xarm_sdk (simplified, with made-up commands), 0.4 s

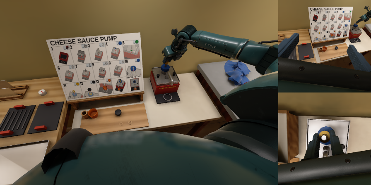R 552 -422 204, 42 0 -91, -2 -100 -1, 23. L 291 295 532, 72 -56 -40, -63 -78 -6, 110. Base. Head -25 52. Camera 97 -32 643, 56 -26 -79, -42 -91 0
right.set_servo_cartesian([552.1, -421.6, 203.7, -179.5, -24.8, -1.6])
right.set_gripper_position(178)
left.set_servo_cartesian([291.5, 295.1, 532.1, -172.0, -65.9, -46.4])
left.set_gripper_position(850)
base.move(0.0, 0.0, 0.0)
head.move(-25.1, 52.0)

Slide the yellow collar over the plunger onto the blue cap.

right.set_servo_cartesian([551.7, -422.5, 193.5, -179.5, -24.8, -1.6])
right.set_gripper_position(103)
